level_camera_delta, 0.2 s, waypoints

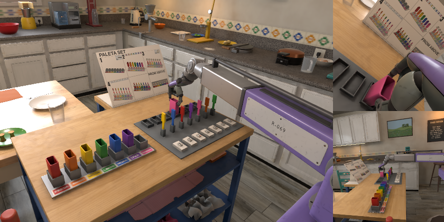R 59 503 1090, -1 100 -1, -65 0 76, 26, tips 15 14 122, 15 75 123, 6 36 87, -9 31 79, -18 32 70. Base. Camera 589, 2 46 89, 100 -4 0

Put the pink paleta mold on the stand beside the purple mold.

R500500500500500500497t500502500i500497500m500500500r500500499l500500501
